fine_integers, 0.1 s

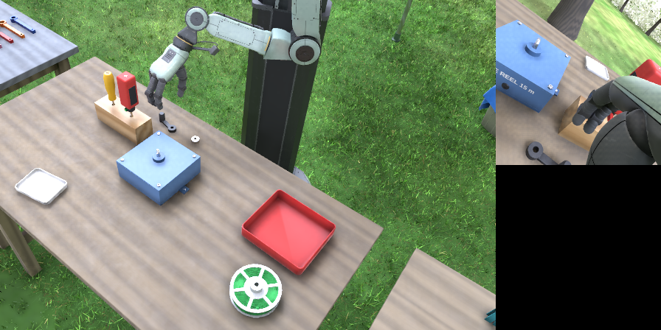R 252 -315 109, 5 -3 -100, 85 -52 6, 72, tips 19 11 148, 31 102 150, 8 102 150, -14 48 79. Camera 1288 113 1021, -67 -10 -74, -22 97 7
25157,-31476,10923,26897,15140,432,7213,1908,1075,14824,3082,10201,14965,817,10196,14974,-1364,4831,7935

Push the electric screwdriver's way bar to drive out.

22222,-32856,12152,27312,12932,831,9164,1907,-122,14824,3081,11302,14966,817,11297,14974,-1367,4891,7907
